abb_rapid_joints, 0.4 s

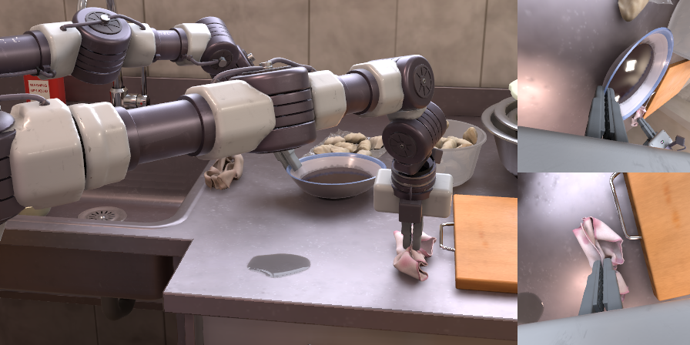R joints 90 5 -106 20 -67 22 70, 737 -157 20, 24 20 -95, 64 -76 0, 3. L joints 90 14 -118 24 -42 47 155, 765 175 34, 29 -49 -82, 41 -71 57, 2. Torso joints 686. Camera -139 -1018 627, 53 77 -37, 82 -57 -2
T_ROB_R: MoveAbsJ [90.4,5.4,-106.0,19.6,-67.0,22.0,70.4], vmax, fine, tool0;
T_ROB_R: g_MoveTo 3.1;
T_ROB_L: MoveAbsJ [89.6,14.1,-118.4,23.5,-41.8,47.0,154.8], vmax, fine, tool0;
T_ROB_L: g_MoveTo 2.4;
Set_torso [686.0];

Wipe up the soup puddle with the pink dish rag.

T_ROB_R: MoveAbsJ [90.4,5.5,-105.7,19.7,-67.1,21.8,70.3], vmax, fine, tool0;
T_ROB_R: g_MoveTo 0.0;
T_ROB_L: MoveAbsJ [89.8,14.6,-117.5,24.5,-42.5,46.3,154.3], vmax, fine, tool0;
T_ROB_L: g_MoveTo 0.0;
